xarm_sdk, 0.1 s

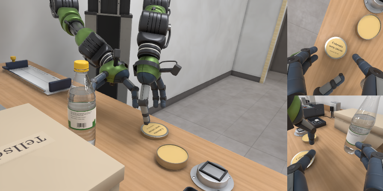R 662 48 89, 91 2 -42, 8 -99 13, 101, tips 0 -60 146, 12 58 147, -12 58 147. L 669 157 67, 8 19 -98, 89 -45 -2, 89, tips 0 54 146, 12 -52 146, -12 -52 146. Camera 1259 49 359, -92 12 -38, 9 99 8
right.set_servo_cartesian([661.9, 47.6, 89.4, 162.8, -64.2, 20.3])
right.set_gripper_position(682)
right.move_thumb(0.0, -59.8, 145.7)
right.move_index(11.5, 58.4, 146.7)
right.move_middle(-11.5, 58.5, 146.9)
left.set_servo_cartesian([668.5, 157.3, 67.4, -179.0, -12.0, 62.9])
left.set_gripper_position(598)
left.move_thumb(0.0, 53.7, 145.7)
left.move_index(11.5, -52.2, 146.3)
left.move_middle(-11.5, -51.9, 146.4)

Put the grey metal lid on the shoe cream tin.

right.set_servo_cartesian([662.4, 48.0, 89.0, 162.9, -64.1, 20.1])
right.set_gripper_position(685)
right.move_thumb(0.0, -59.6, 145.7)
right.move_index(11.5, 58.7, 146.7)
right.move_middle(-11.5, 58.8, 146.9)
left.set_servo_cartesian([673.3, 164.8, 36.1, -179.1, -1.5, 62.9])
left.set_gripper_position(600)
left.move_index(11.5, -52.5, 146.2)
left.move_middle(-11.5, -52.3, 146.4)
